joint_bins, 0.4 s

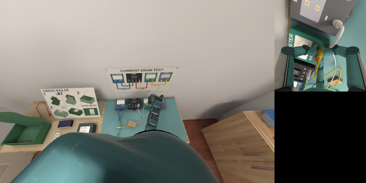R joints -13 13 85 15 -57 165, 509 142 47, 1 10 -99, -89 -44 -5, 18, tips 0 -18 137, 15 9 136, -15 9 136. Torso joints 762. Base. Head 31 54. Camera 92 38 847, 50 30 -81, 52 -85 0

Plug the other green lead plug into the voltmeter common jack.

128 133 163 124 90 137 85 128 116 129 140 135 129 117 135 129 128 128 128 128 128 128
